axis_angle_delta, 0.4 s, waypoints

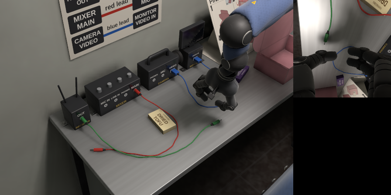R 613 -185 83, 33 -9 -94, 88 39 27, 24, tips 0 -24 158, 15 22 160, -15 22 160. Base. Camera -39 435 903, 64 -35 -68, -48 -88 0

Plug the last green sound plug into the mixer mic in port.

position: -4.4 2.7 -2.5; rotation: 0.32 0.75 -0.58 24.9; gripper: 2.4; thumb: 0.0 0.0 0.0; index: 0.0 0.0 0.0; middle: 0.0 0.0 0.0
base: 0.0 0.0 0.0
